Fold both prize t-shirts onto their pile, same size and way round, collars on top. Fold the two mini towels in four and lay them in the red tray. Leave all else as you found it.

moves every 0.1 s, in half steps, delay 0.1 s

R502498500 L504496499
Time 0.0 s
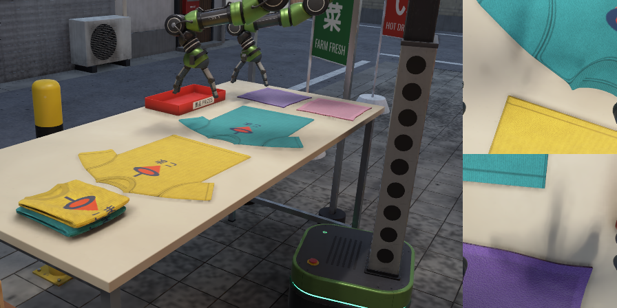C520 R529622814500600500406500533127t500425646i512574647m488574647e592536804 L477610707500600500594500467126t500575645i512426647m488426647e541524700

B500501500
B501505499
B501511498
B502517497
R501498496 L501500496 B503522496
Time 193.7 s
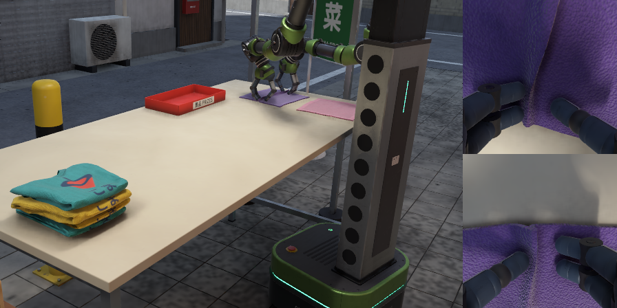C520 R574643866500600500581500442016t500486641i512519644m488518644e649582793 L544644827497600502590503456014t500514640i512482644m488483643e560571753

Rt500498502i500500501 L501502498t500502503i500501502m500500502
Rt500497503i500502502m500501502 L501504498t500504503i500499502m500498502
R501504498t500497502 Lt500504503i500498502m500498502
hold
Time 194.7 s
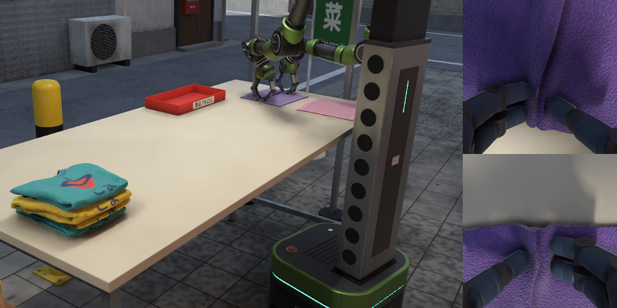C520 R574643866500600500581500442019t500481644i512517645m488517645e649582793 L545643827497600502590504456017t500516644i512482646m488482645e560571754

Rt500494501i500507502m500507502 Lt500510502i500494501m500494501
Ri500507502m500507502 Lt500509502m500495501
Rt500497501i500507502m500507502 L501506496t500509502i500496501
Rt500501500i500502501m500502501 L501504496t500505502i500498501m500498501
Rt500506499i500497500m500496500 Lt500496499i500505499m500504499
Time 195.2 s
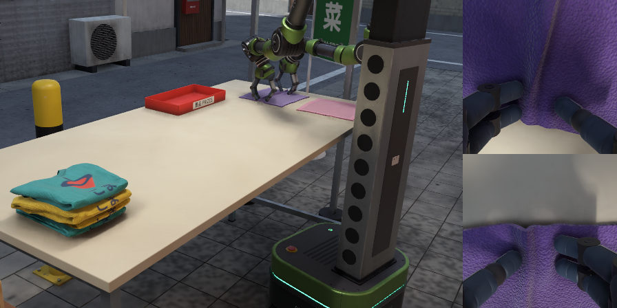C520 R574643866500600500581500442030t500475645i512522646m488522646e649582793 L545643827497600502590504456029t500523645i512477647m488477646e560571754

R503504497t500513496i500491498m500491498 L501506496t500487496i500511497m500511497
R501504498t500518493i500487496m500486496 Lt500481493i500516495m500516495
Rt500516493i500486495m500486495 Lt500483493i500514495m500514495
R500502498t500510496i500490497m500490497 Lt500488496i500511497m500510497
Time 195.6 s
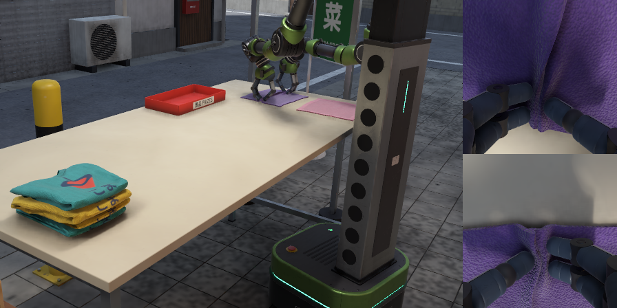C520 R575644865500600500581500442006t500489641i512512643m488512644e649582793 L545644826497600502590503456005t500510641i512487644m488487643e560571753

R501502498t500504500i500496500m500495499 L501502498t500494499i500506499m500506499
R501502498t500501501i500498501m500498500 L501502498t500497500i500503500m500503500
Rt500499502i500500501m500500501 Lt500500501i500502500m500501501
R501504498t500498502i500501501m500501501 Lt500501502i500500501m500500501
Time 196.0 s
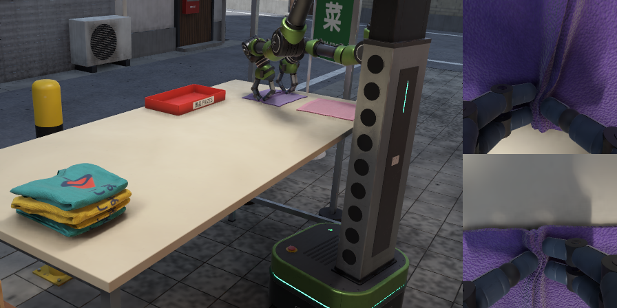C520 R575643865500600500581500442004t500490642i512510644m488510644e649582793 L545644826497600502590504456004t500509642i512488644m488488644e560571753

R501506498t500497502i500502501m500501501 L500506498t500503502i500499501m500499501
Rt500497502i500502502m500502502 Lt500503502
Rt500497502i500503502 L500506498t500503502i500499501m500499501
Rt500497502m500503502 Lt500504502i500498501m500498501
R501506498t500498502 L500504498t500504503i500499502m500499502
Rt500501500i500500501m500499500 Lt500499500i500501500m500501500
R501506498t500506497i500496499m500495498 Lt500493497i500506498m500506498
Rt500509496i500494498m500493498 L501506498t500489495i500509497m500509497
R501504498t500510496i500493498m500492498 Lt500488495i500510497m500509497
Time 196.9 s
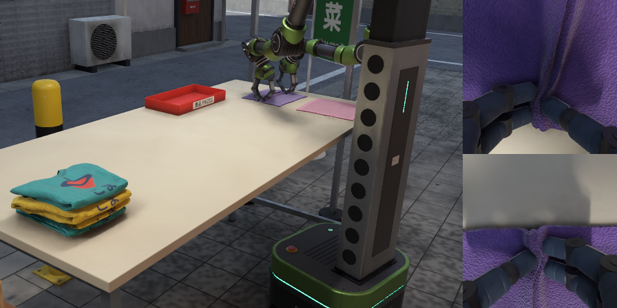C520 R575643866500600500581500442004t500489643i512510645m488509645e649582793 L545643827497600502590504456004t500510643i512489645m488489645e560571754

Rt500515493i500488496m500488496 L501504498t500485493i500513495m500512496
Rt500516492i500488495m500488495 Lt500484492m500512495
Rt500516492i500488495m500487494 Li500513494m500513495
Ri500488495
R501504498
R501506498t500516492
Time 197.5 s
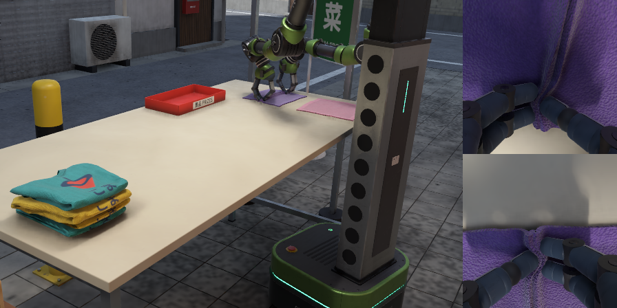C520 R575643865500600500581500442001t500490643i512509644m488508645e649582793 L545643827497600502590504456002t500509643i512490645m488490645e560571753

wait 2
R501494498501494504500 L501494498503496503500
R501482498504488507500 L501482498506494509500
R501470498507488511500 L503470497510494514500
R501460498510492514500 L503458497510496516500
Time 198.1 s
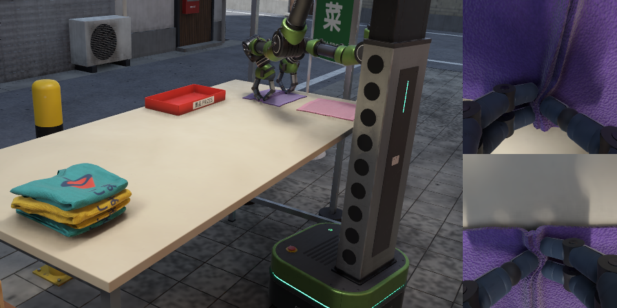C520 R574643865498600501583502444001t500490643i512508644m488508645e650582793 L545643826495600503590506458002t500509643i512490645m488490645e561572752

R500454498510496518500 L503454495512498518500
R500452500511498520500 L503452495512498518500
R498452500513500520500 L501452496513500520500
R497450503513500520500m500488495 L501452498513500520500
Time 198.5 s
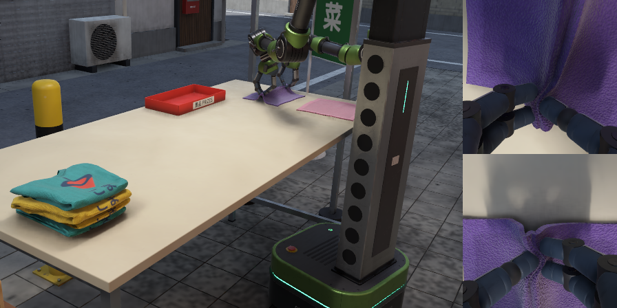C520 R574635866488599507584514448001t500490643i512508644m488508644e654583788 L545635826484598511590519460001t500508643i512490645m488490645e565576744

R496450501513500520500 L501450498513500522500
R497448503513500520500 L501450498513500522500
R496450501513500520500 L501450498513500522500
R494450501513500520500 L501452498513500520500
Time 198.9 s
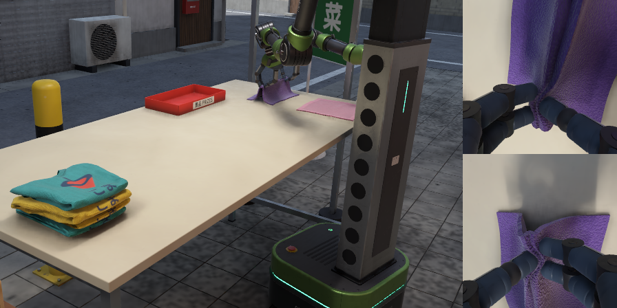C520 R573626866477596514582527449001t500490643i512508644m488507644e658583784 L545626826472594518586533462001t500508642i512490645m488490645e568578740

R494454501513500520500 L501454498512500518500
R495456503512500518500 L500458498512500518500
R497460503510500516500 L500460498510498516500
R496466501510500514500 L500464498510498516500
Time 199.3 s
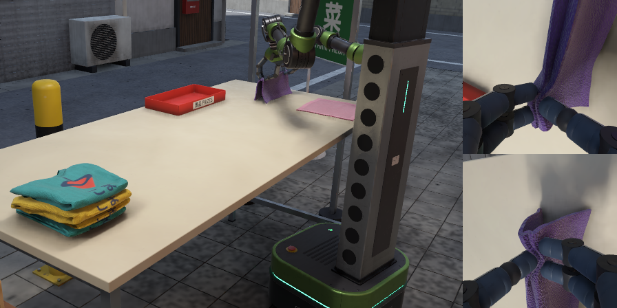C520 R572619867467592521579538452001t500490643i512508644m488507644e660583782 L545619827463590524583543464001t500508642i512490645m488490645e570579737

R498476500507500511500 L500476498
L500488498503500505500
L500496498
Rt500517491
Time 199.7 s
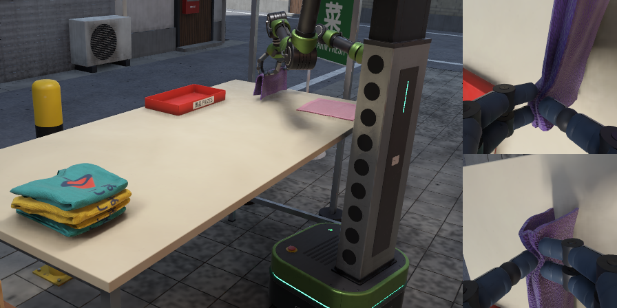C520 R571615868461589524576546453000t500490643i512508644m488507644e661582780 L544615827457586528580550467001t500508642i512490645m488489645e571579735

hold
hold
hold
hold
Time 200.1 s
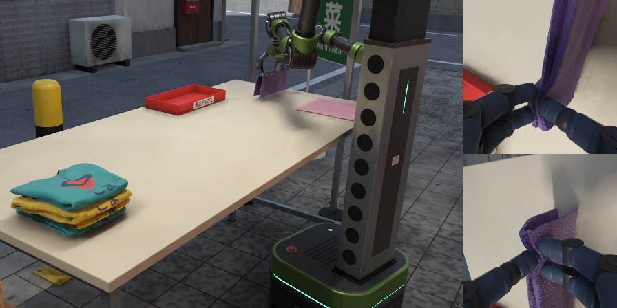C520 R571615868461589524576546453000t500490643i512508644m488507644e661582780 L544615827457586527580550467001t500508642i512490645m488489645e571579735

hold
hold
R501508498 L501508498
R503518495502500501500 L503518497500500498500
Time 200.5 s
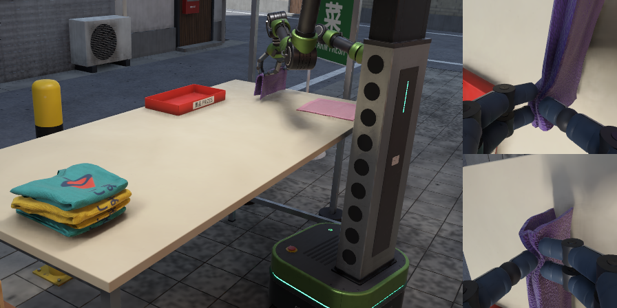C520 R571615868461589524576546453000t500490643i512508644m488507644e661582780 L544615827457586527580550467001t500508642i512490645m488489645e571579735

R506526492 L507526494
R512526489502500500500 L512528489497500497500
R517524486 L517524486497500497500
R523522484500500498500 L523522482497500497500
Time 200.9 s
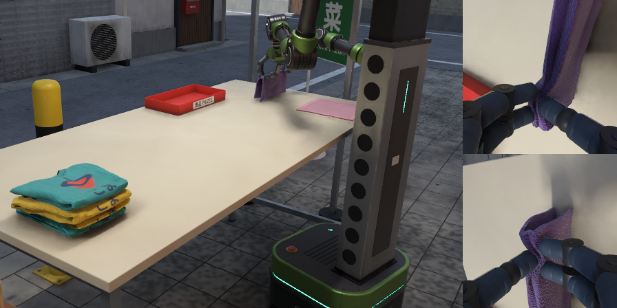C520 R572619867461589525576546454000t500490643i512508644m488507644e662582778 L545618826458587527580549466001t500508642i512490645m488489645e571579734

R526522481 L526522481497500497500
R528522481499500496500 L528524481497500495500
R530524479 L528524481
R530526481497500497500 L530526479499500494500
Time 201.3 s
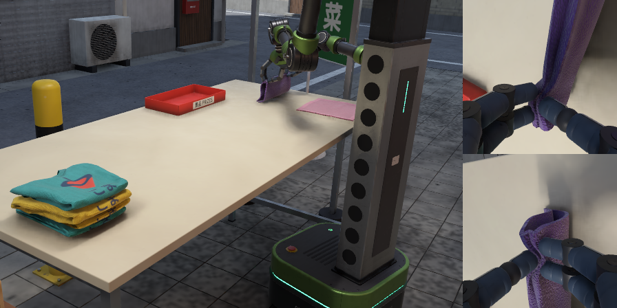C520 R576622864462589525576545454000t500490643i512508644m488507644e665582775 L549622824460588525581547465001t500508642i512490645m488490645e572580732

R530528479497500497500 L530528479497500495500
R530526481 L530528479497500495500
R530528479499500496500 L530528479497500495500
R530528479497500497500 L530528479497500495500
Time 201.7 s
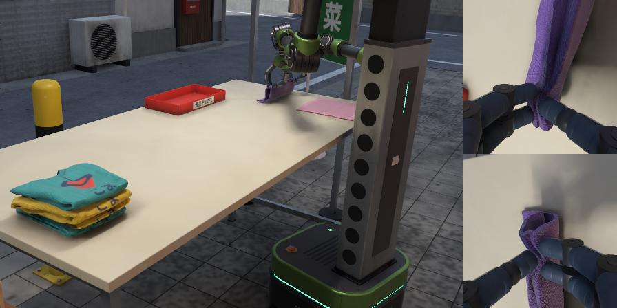C520 R581627861464590523577543453000t500490643i512508644m488507644e667581771 L554627820463590524583544465001t500508642i512490645m488490645e573581729

R530528479497500495500 L530528479497500495500
R530528481497500495500 L528528481496500493500
R528526481497500495500 L528526481496500493500
R526526481497500495500 L528526481496500493500
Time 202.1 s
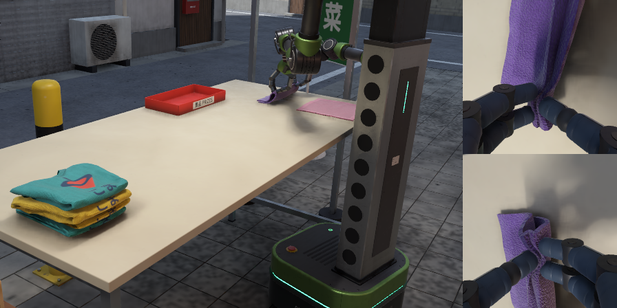C520 R586632858466592522578540452000t500490643i512508644m488507644e669580768 L559632817466591522584540464001t500508642i512490645m488490645e574581726

R526524481497500495500 L526526480497500495500
R526524481497500495500 L526524480497500495500
R525522482497500495500 L525522482497500495500
R523522482497500495500m500488495 L525520484497500495500
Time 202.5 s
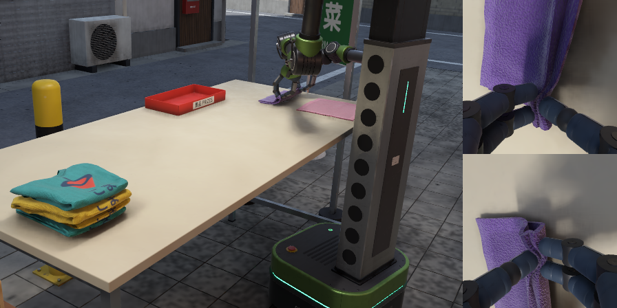C520 R591637855469593520579537451000t500490643i512508644m488507644e671579765 L564637814469593520585536463001t500508642i512490645m488490645e574582724

R521520485497500495500 L521520485497500495500
R520518487 L519518485499500494500
R514512490499500496500 L514512489499500496500
hold
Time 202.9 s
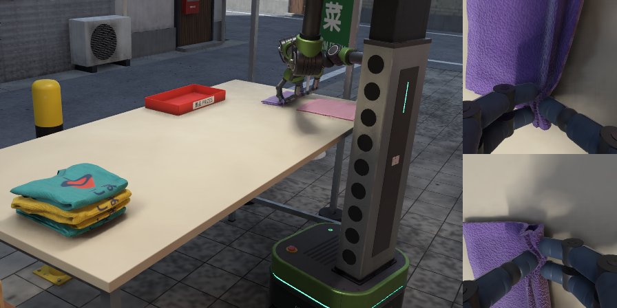C520 R595640853472594518580533451000t500490643i512508644m488507644e671579763 L568640812472594518586533462001t500508642i512490645m488490645e575582722

hold
R501498498
hold
hold
hold
